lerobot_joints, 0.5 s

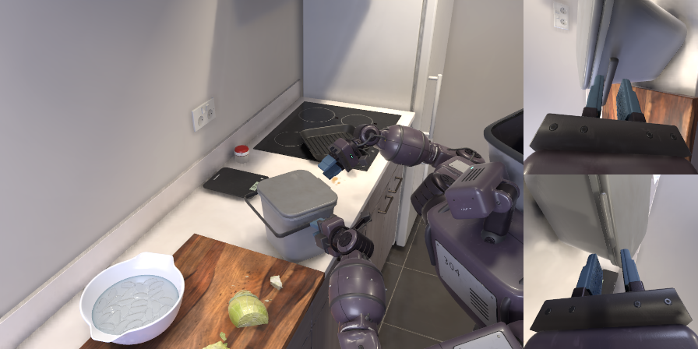R joints -49 39 78 132 -66 56 -119, 270 -574 210, 86 12 -50, 50 8 86, 30. L joints 89 5 -67 107 -153 46 -36, 394 -346 175, 13 -94 -31, -15 29 -95, 22. Torso joints 186. Camera 833 623 981, -24 -83 -51, -95 31 -5
{"right_j1.pos": -49.4, "right_j2.pos": 39.2, "right_j3.pos": 78.4, "right_j4.pos": 131.5, "right_j5.pos": -66.2, "right_j6.pos": 55.6, "right_j7.pos": -119.4, "right_grip.pos": 32, "left_j1.pos": 89.4, "left_j2.pos": 5.4, "left_j3.pos": -67.0, "left_j4.pos": 107.0, "left_j5.pos": -152.9, "left_j6.pos": 45.8, "left_j7.pos": -36.3, "left_grip.pos": 24, "t1.pos": 186.3}

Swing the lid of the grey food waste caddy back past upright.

{"right_j1.pos": -49.0, "right_j2.pos": 36.4, "right_j3.pos": 80.3, "right_j4.pos": 137.9, "right_j5.pos": -67.4, "right_j6.pos": 56.4, "right_j7.pos": -114.6, "right_grip.pos": 32, "left_j1.pos": 89.1, "left_j2.pos": 4.3, "left_j3.pos": -67.8, "left_j4.pos": 106.5, "left_j5.pos": -154.7, "left_j6.pos": 46.1, "left_j7.pos": -36.3, "left_grip.pos": 24, "t1.pos": 186.0}
